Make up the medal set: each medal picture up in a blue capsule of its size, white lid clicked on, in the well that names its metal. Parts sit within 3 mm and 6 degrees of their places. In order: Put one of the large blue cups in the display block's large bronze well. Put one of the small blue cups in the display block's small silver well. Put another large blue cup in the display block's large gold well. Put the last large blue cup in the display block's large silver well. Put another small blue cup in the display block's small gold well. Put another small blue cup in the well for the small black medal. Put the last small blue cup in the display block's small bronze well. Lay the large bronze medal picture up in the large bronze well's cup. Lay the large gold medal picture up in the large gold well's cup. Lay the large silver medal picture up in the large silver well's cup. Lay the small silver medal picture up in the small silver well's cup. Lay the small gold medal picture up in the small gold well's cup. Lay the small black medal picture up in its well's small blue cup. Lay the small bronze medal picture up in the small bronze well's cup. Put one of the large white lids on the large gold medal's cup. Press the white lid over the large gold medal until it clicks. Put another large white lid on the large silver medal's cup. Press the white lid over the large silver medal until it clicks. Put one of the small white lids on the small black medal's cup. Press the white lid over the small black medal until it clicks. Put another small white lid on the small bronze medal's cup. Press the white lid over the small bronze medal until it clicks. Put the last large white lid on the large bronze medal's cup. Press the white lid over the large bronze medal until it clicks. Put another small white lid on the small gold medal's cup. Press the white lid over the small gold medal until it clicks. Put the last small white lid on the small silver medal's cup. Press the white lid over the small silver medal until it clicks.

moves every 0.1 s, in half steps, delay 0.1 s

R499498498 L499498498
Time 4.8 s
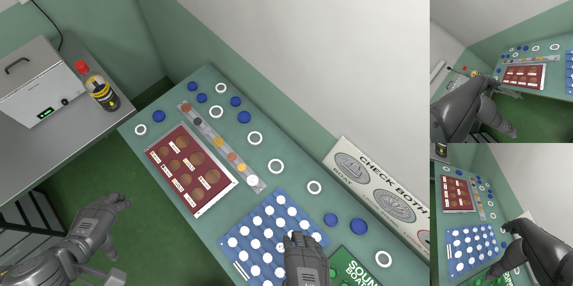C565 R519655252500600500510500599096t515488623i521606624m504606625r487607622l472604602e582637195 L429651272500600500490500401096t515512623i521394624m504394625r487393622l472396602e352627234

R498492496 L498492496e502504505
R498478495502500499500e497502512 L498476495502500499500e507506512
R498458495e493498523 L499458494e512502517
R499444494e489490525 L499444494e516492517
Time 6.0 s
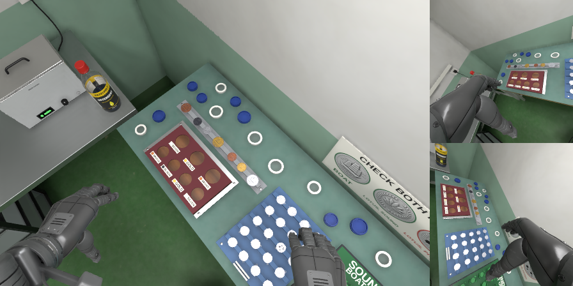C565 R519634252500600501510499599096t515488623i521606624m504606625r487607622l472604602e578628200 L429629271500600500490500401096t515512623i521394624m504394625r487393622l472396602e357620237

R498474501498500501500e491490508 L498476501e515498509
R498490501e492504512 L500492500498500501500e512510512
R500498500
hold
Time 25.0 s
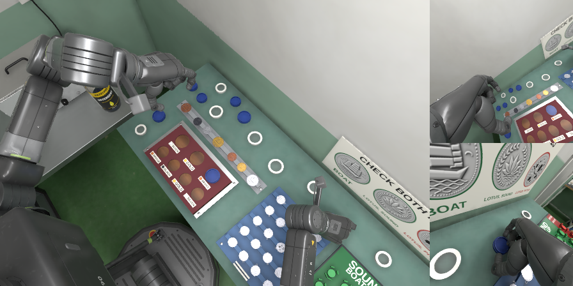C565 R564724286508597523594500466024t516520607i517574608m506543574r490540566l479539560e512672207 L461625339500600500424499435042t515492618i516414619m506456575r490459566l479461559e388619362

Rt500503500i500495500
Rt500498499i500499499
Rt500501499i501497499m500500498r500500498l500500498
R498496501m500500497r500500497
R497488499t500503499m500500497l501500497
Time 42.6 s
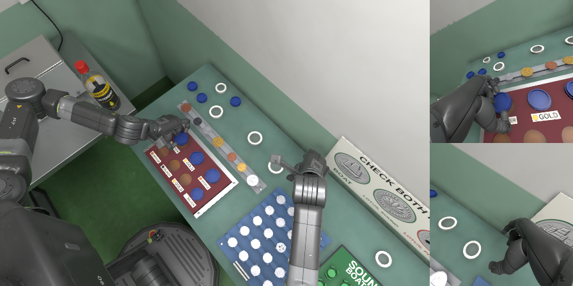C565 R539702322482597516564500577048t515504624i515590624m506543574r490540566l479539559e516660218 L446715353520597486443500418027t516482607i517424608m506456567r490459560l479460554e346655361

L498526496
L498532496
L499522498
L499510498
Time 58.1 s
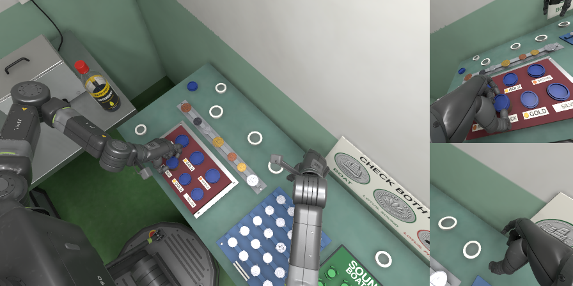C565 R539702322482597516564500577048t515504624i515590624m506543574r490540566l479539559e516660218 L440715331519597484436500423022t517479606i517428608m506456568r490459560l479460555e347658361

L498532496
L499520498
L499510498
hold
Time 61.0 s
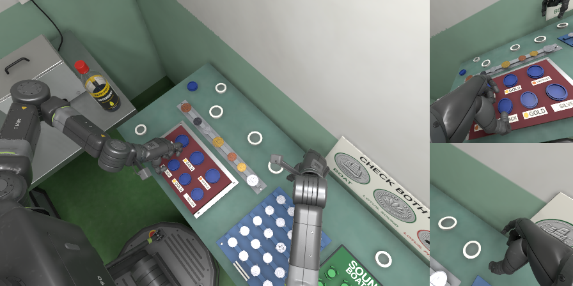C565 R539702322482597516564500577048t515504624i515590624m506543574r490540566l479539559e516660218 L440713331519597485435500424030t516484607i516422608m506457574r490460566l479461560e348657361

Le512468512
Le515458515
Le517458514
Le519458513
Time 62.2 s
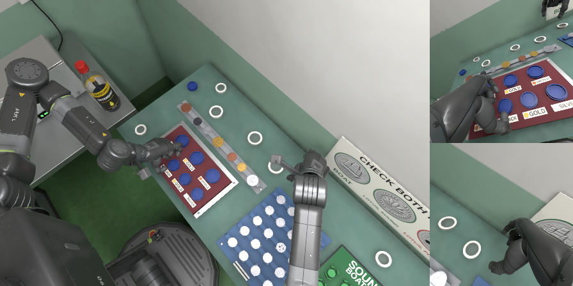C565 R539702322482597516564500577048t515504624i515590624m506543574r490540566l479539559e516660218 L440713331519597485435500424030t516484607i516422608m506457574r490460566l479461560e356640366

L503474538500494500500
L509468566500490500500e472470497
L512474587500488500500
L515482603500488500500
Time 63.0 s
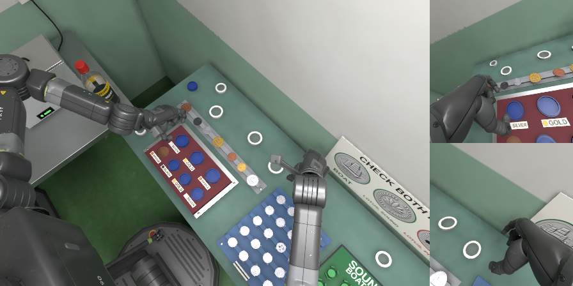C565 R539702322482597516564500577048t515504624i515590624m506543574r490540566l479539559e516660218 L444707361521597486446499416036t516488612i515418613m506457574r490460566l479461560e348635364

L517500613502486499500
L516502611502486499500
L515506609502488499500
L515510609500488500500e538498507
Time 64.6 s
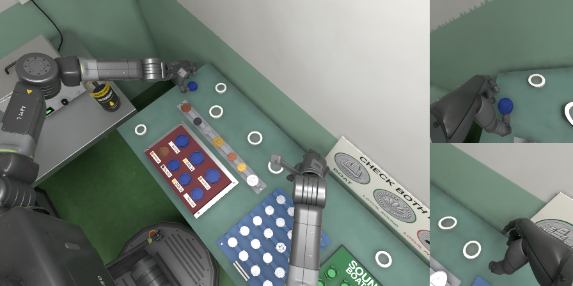C565 R539702322482597516564500577048t515504624i515590624m506543574r490540566l479539559e516660218 L452717413524597491466500406035t516488612i515418613m506457574r490460566l479461560e365637367

L500538496i501505496
L499528498t500496498i500504499
L499512498t501495499i501504500
Li501505500
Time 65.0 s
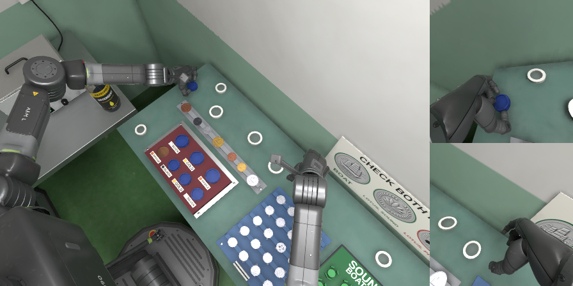C565 R539702322482597516564500577048t515504624i515590624m506543574r490540566l479539559e516660218 L452724413524597491466500406027t516482607i516425608m506457574r490460566l479461560e367641366

Lt501496500i501505500
Li500503500
Lt500500499i500502499m500500499l500500499
Lt500499499m500500497r500500498l500500497
L499496498t500498499i501504499r500500497
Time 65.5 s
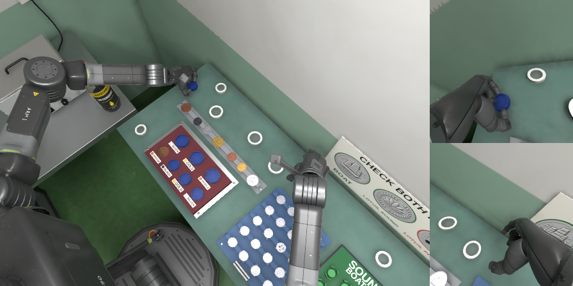C565 R539702322482597516564500577048t515504624i515590624m506543574r490540566l479539559e516660218 L452724413524597491466500406022t517480607i517428608m506457574r490460566l479461560e367641366

L499490498t500497499m500500497
L498472496i500504499m500500497r500500497l500500498e496482502
L497456488500502500500m500500497
L489444461500504500500l500499498
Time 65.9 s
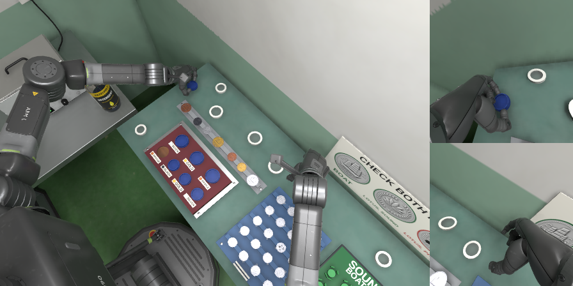C565 R539702322482597516564500577048t515504624i515590624m506543574r490540566l479539559e516660218 L452721413524597491466500406022t517479607i517428608m506457569r491460562l479460556e366638367

L476444430501508502500m500500498r499499499
L468452403500510500500
L464464389500512500500
L464476383498512501500r500499499e433490488
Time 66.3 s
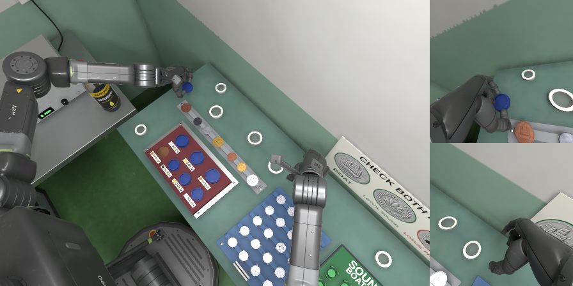C565 R539702322482597516564500577048t515504624i515590624m506543574r490540566l479539559e516660218 L448713403523597491462500408022t517479607i517428608m506456567r490460561l479460555e356635366

L463482381498512501500e444492487
L462490379498512501500e451498487
L461494377500514500500e452506486
L459500378500514500500e461508486
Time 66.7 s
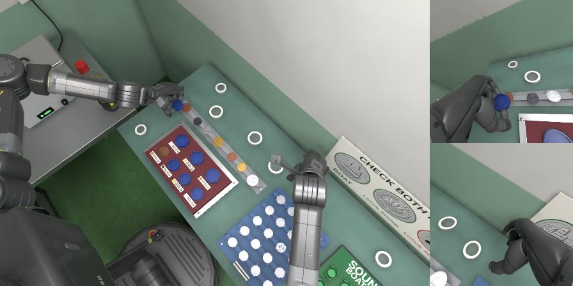C565 R539702322481597516564500577048t515504624i515590624m506543574r490540566l479539559e516660218 L441709380522597489455500411022t517479607i517428608m506457567r490459560l479459555e345634364

L460504380498512501500
L464508383498512501500
L467514390498512501500
L471522410500510500500
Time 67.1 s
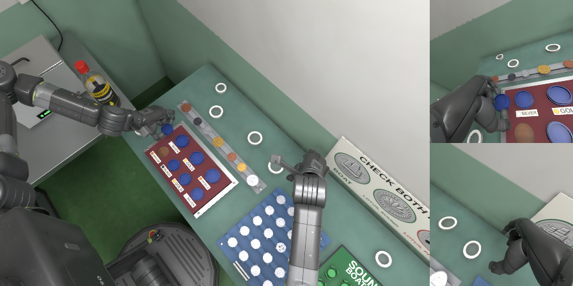C565 R539702322482597516564500577048t515504624i515590624m506543574r490540566l479539559e516660218 L433710358521597487448500415022t517479607i517428608m506457567r490459560l479459555e338636361

L478526435500508500500
L488520464
L495508485498502501500
hold
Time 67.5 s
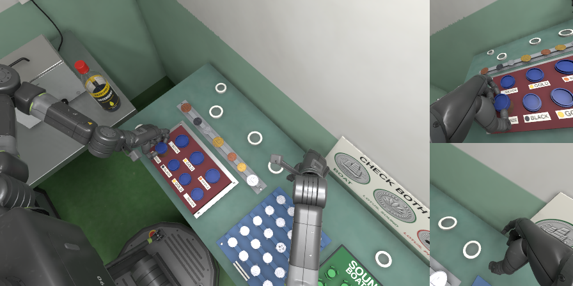C565 R539702322482597516564500577048t515504624i515590624m506543574r490540566l479539559e516660218 L429715344521597486443500418022t517479607i517428608m506457567r490459560l479459555e338639361

hold
hold
L499514498
L499528498
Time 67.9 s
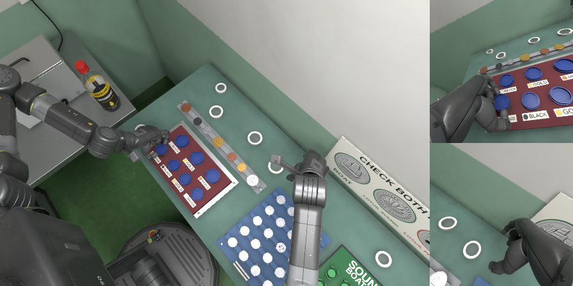C565 R539702322482597516564500577048t515504624i515590624m506543574r490540566l479539559e516660218 L429715344520597485443499418022t517479607i517428608m506457567r490459560l479459555e338639361

L499532498
L499522498
hold
L498502496
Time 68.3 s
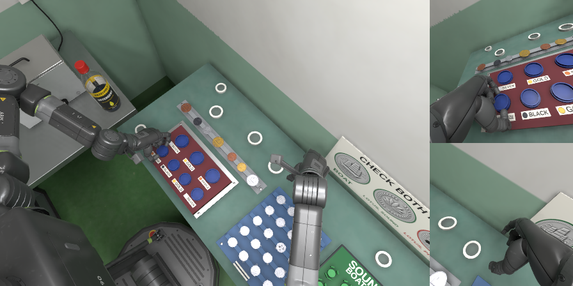C565 R539702322482597516564500577048t515504624i515590624m506543574r490540566l479539559e516660218 L429720344520597485443499418022t517479607i517428608m506457567r490459560l479459555e339641362

hold
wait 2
Lt499499500i500502500
L499496498t500499500i500500501
L499494498t500501500i500499500
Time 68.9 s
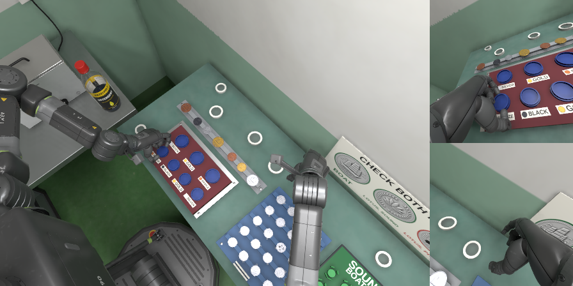C565 R539702322482597516564500577048t515504624i515590624m506543574r490540566l479539559e516660218 L429720344520597485443499418022t517480607i517428608m506457567r490459560l479459555e339641362

L499490498t500502500i500498500
L502474499503502501500t500503500i500497500e498486501
L505460507t499507504i499492503m500500503r500500502l500500502e491480500
L515454535504508505500t498507505i498491506m500500505r500501504l500502503e493474499
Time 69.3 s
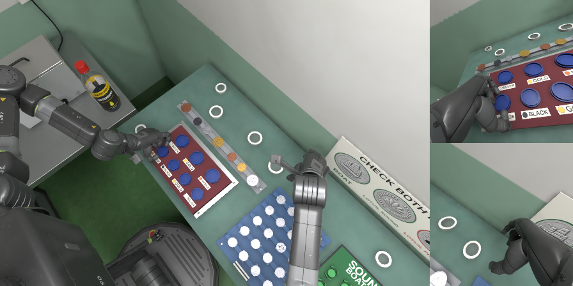C565 R539702322482597516564500577048t515504624i515590624m506543574r490540566l479539559e516660218 L429718344520597486442500418026t517482607i516425608m506457567r490459560l478459555e339639361

L527460567508512508500m500500505r500501505l500501504e503472501
L540472592511516510500t499503503m500500504r500501503l501501503
L546482604512516512500r500500502
L547492608512518512500
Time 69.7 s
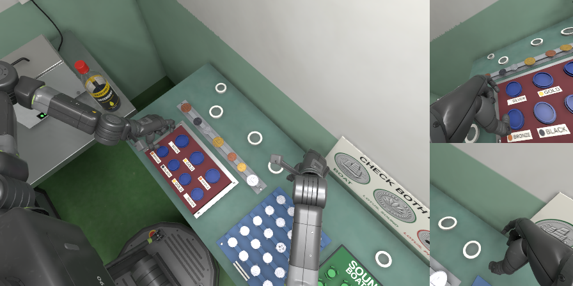C565 R539702322482597516564500577048t515504624i515590624m506543574r490540566l479539559e516660218 L434711357514598489436500423037t515489612i515417614m506457573r490460565l479461559e341635363

L547496608512518512500
L545506603512518512500e559484515
L543514597511516510500e563486514
L532524578510514509500m500500501e559494511
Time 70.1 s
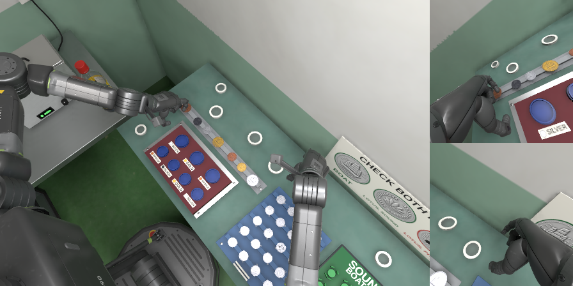C565 R539702322482597516564500577048t515504624i515590624m506543574r490540566l479539559e516660218 L442712376505600494429500430037t515489613i515417614m506457574r490460566l479461559e349632365

L522528554510510507500
L509522525
L504508509
hold
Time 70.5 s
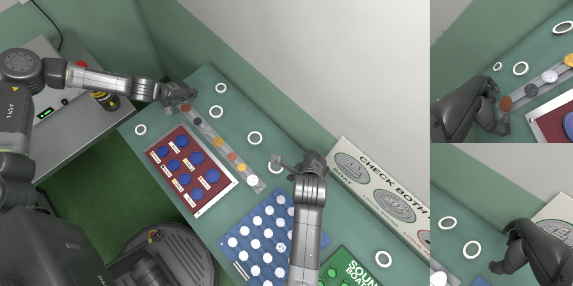C565 R539702322482597516564500577048t515504624i515590624m506543574r490540566l479539559e516660218 L447717388500600499424499436037t515489613i515417614m506457575r490460566l479461559e358632366

hold
L498498496
L498506496t501495494i501505494
L498520496
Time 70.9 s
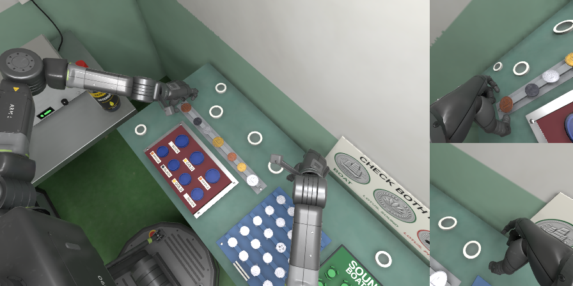C565 R539702322482597516564500577048t515504624i515590624m506543574r490540566l479539559e516660218 L447717389500600500424500435035t515488612i515419613m506457575r490460566l479461559e358632366

L499528498t501496495i501504495
L499528498t501496498i501504498
L501518497t501496499i501504499
Lt501495499i501505500
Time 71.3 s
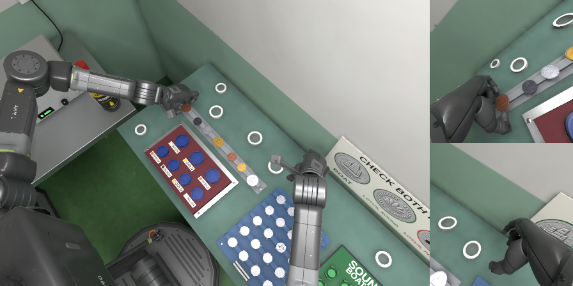C565 R539702322482597516564500577048t515504624i515590624m506543574r490540566l479539559e516660218 L447722389500600500424500435027t516483607i516424608m506457575r490460566l479461559e359634366

Lt500496500i500505500
Lt500497500i500505500
Lt500502500i500501500
Lt500500499i500502499m500500498r500500499l500500499
Lt500499499m500500497r500500497l500500498
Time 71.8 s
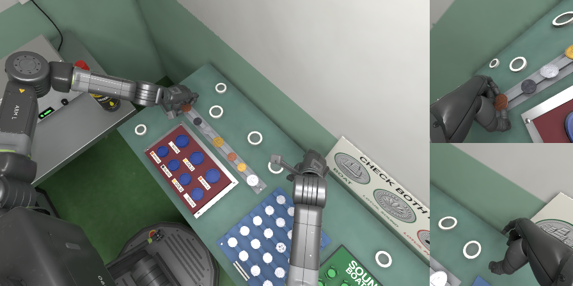C565 R539702322482597516564500577048t515504624i515590624m506543574r490540566l479539559e516660218 L447723388500600500424500435022t517480607i517428608m506457575r490460566l479461559e360635366

L499496498t500497499i500503499m500500497l500500497
L499492498t500497500m500500497r500500497
L499488498t500497500m500500497r500500497l501499498
L501478497i500504499m500500497l501499498
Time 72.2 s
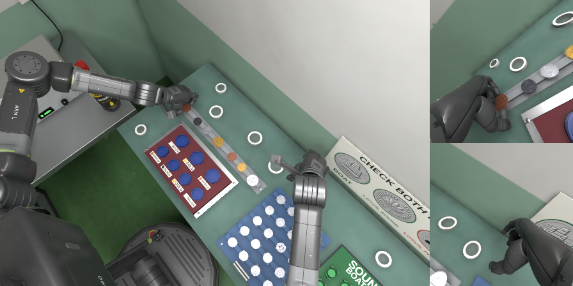C565 R539702322482597516564500577048t515504624i515590624m506543574r490540566l479539559e516660218 L447722388500600500424500435021t517479606i517429607m506457570r490460562l479461556e359635366

L502462495m500500497r500499498l500499498
L507450477
L519446448e502476499
L532452418497500499500e518480501
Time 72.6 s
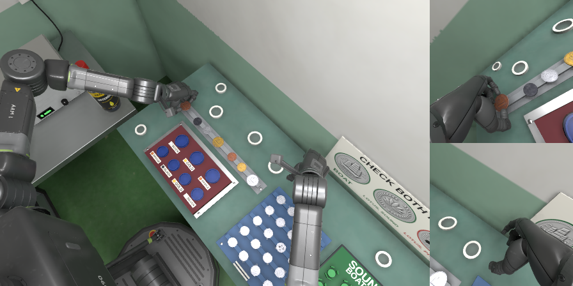C565 R539702322482597516564500577048t515504624i515590624m506543574r490540566l479539559e516660218 L448716386500600500424500435021t517479607i517429608m506457567r490459560l479460554e358632366

L540462397e529486502
L542474387497500499500m500499499r499499499e543494503
L543482385497500499500e554500503
L545488384497500497500e568498501
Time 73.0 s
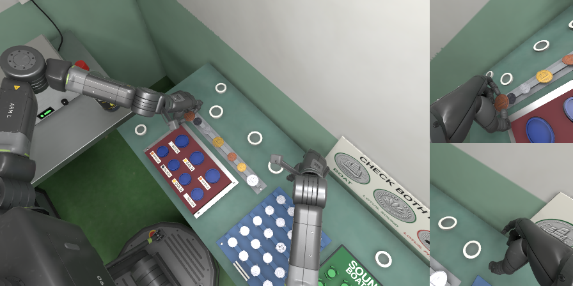C565 R539702322482597516564500577048t515504624i515590624m506543574r490540566l479539559e516660218 L454710370501600498424500435021t517479607i517429608m506456567r490459560l478460554e362630366

L543492385
L543496385497502497500
L545498384
L542508387497500499500e597518482
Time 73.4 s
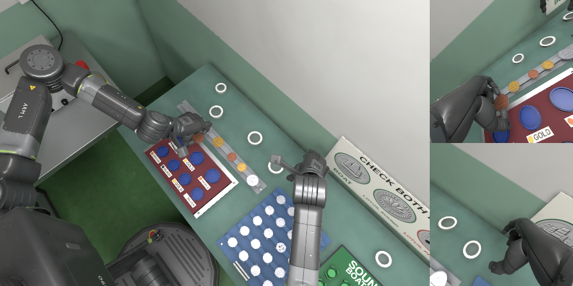C565 R539702322482597516564500577048t515504624i515590624m506543574r490540566l479539559e516660218 L463708348503600497424500435021t517479607i517429608m506456566r490458559l478460554e376631366

L542512387497500499500e601520475
L536518403497500497500e585520476
L528526424
L515524454
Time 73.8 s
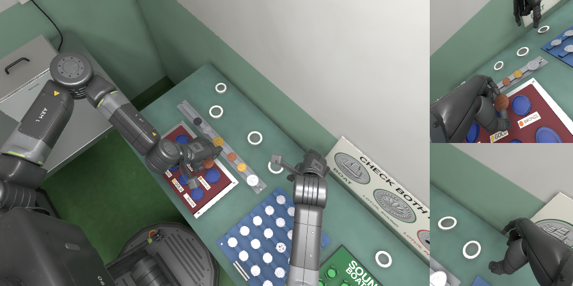C565 R540702322481597516564500577048t515504624i515590624m506543574r490540566l479539559e516660218 L472711325504600495423500436021t517479607i517429608m506456566r490458559l478460554e397636361

L506514480
L500502496
hold
hold
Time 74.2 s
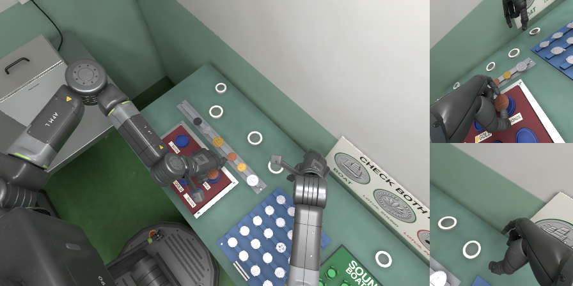C565 R539702322481597516564500577048t515504624i515590624m506543574r490540566l479539559e516660218 L473714321504600495424500436021t517479607i517429608m506456566r490458559l478460554e399637360

hold
hold
L498498501
L496498502
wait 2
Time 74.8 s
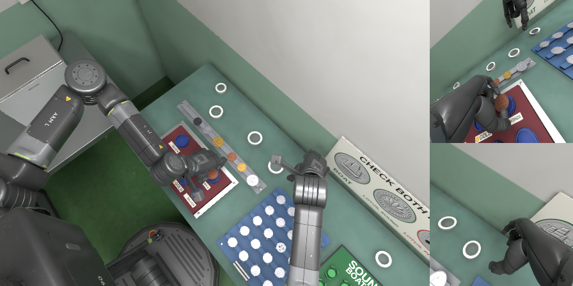C565 R540702322481597516564500577048t515504624i515590624m506543574r490540566l479539559e516660218 L473714321504600494423500436021t517479607i517429608m506456566r490458559l478460554e399637360

hold
L499508498
L497518499
L497522499
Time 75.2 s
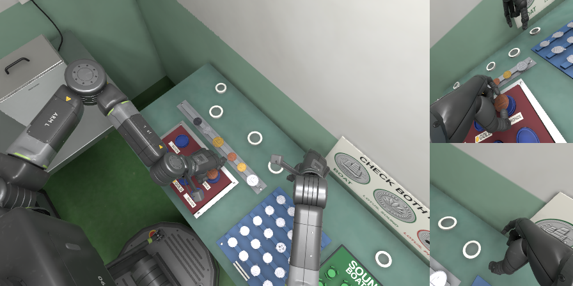C565 R539702322481597516564500577048t515504624i515590624m506543574r490540566l479539559e516660218 L473715321504600494423500436021t517479607i517429608m506456566r490458559l478460554e399638360

L497516499
L499508498
hold
hold
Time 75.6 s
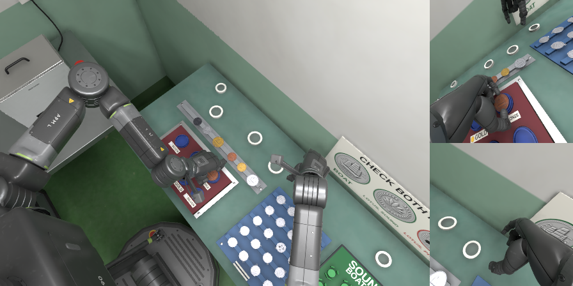C565 R539702322481597516564500577048t515504624i515590624m506543574r490540566l479539559e516660218 L473718321504600494423500436021t517479607i517429608m506456566r490458559l478460554e399640360

hold
Lt500498499i500502500
Lt501500500i500501500
Lt500501500i500499500
L498494501t500502500i500498499
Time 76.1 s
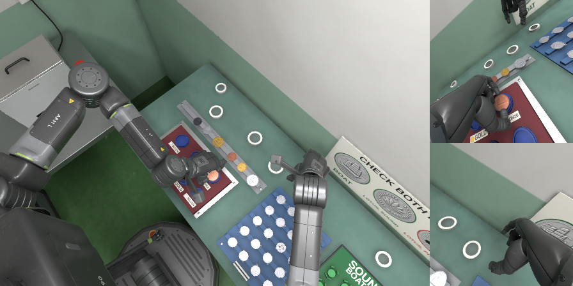C565 R539702322481597516564500577048t515504624i515590624m506543574r490540566l479539559e516660218 L473718321504600494423500436022t517479607i517429608m506456566r490458559l478460554e399640360

L498478501502498499500t499503500i500497500
L499462507502496499500t499506501i499493500m500501503r500500502l500500502
L503456531501486502500t498509507i498490507m500501505r500501504e495468502
L507462560502476504500t499506505m500500506r500501505e491468504
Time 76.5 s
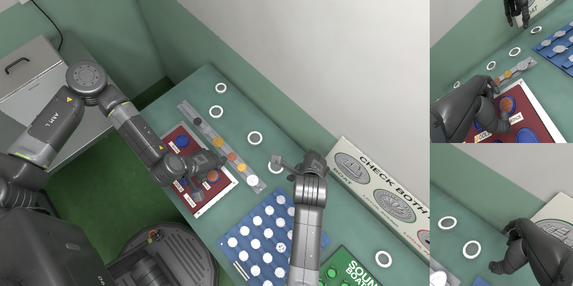C565 R540702322481597516564500577048t515504624i515590624m506543574r490540566l479539559e516660218 L473714322505600495425500434029t516484608i516424608m506456568r490459560l478460555e399639360

L511474589504466505500t499504504r500501504l500500502e491476504
L511490600504462505500m500500503e491492504
L511506604504462505500r500500502l500500502e496502502
L511518595504464505500e504510498
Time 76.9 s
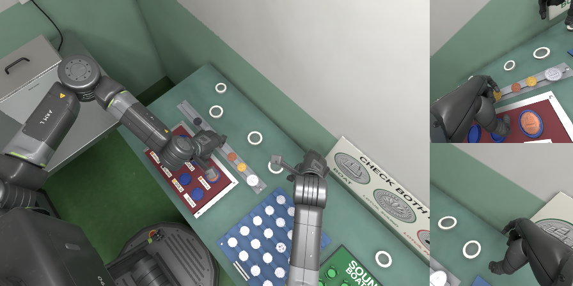C565 R540702322481597516564500577048t515504624i515590624m506543574r490540566l479539559e516660218 L475710339502600498441500419038t515489613i515417614m506456573r490460565l478460557e397634361

L507530571503470503500l501500501e513518494
L505534546503478503500
L500524520503488501500l501501501
L501510506
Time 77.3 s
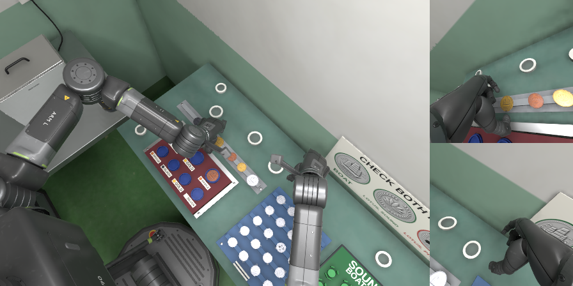C565 R539702322482597516564500577048t515504624i515590624m506543574r490540566l479539559e516660218 L477717353500600500457500410037t515489613i515417614m506457574r490460566l479460559e399638360

hold
hold
hold
L500512500t501495494i501505493
L500526500
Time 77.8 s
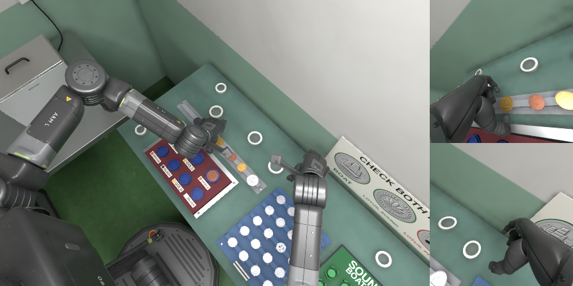C565 R539702322481597516564500577048t515504624i515590624m506543574r490540566l479539559e516660218 L477717353500600500458500409037t515489613i515418614m506457574r490460566l479461559e399638360

L500532500t501496495i501504495
L499524498t501496498i501504499
L499512498t501496499i501505500
Lt500495499i500505500
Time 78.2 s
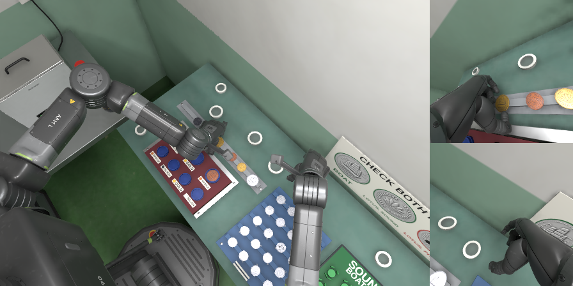C565 R540702322481597516564500577048t515504624i515590624m506543574r490540566l479539559e516660218 L477722353500600500458500409029t516483607i516423608m506457574r490460566l479461559e400641360

Lt500496500i500505500
Lt500497500i500505500
Lt500502500i500501500
Lt500500499i501502499m500500499r500500499l500500499
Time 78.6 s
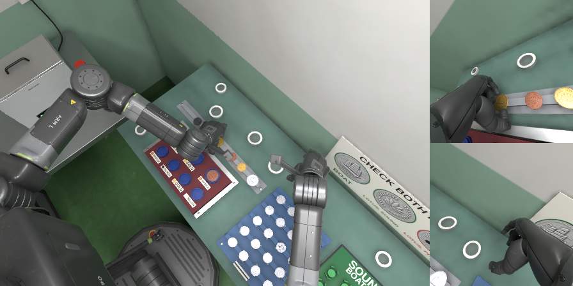C565 R539702322482597516564500577048t515504624i515590624m506543574r490540566l479539559e516660218 L477723353500600500458500409022t517480607i517429608m506457574r490460566l479461559e400642359

Lt500499499m500500497r500500497l500500497
L497496499500498500500t500497499i500503499
L497492499t500497500m500500497r500500497l501500498
L499484498i500504499m500500497r500500497l501499498
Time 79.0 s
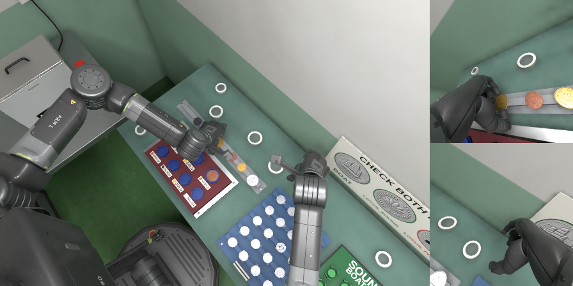C565 R539702322481597516564500577048t515504624i515590624m506543574r490540566l479539559e516660218 L477722353500600500458500409021t517479606i517429608m506457571r490460563l479461556e400642359

L499470498m500500497
L493454494t500499499i501503499r500499498l500499498e492472506
L473442479498500496500l500500499e477464512
L452442460498500495500e463466516
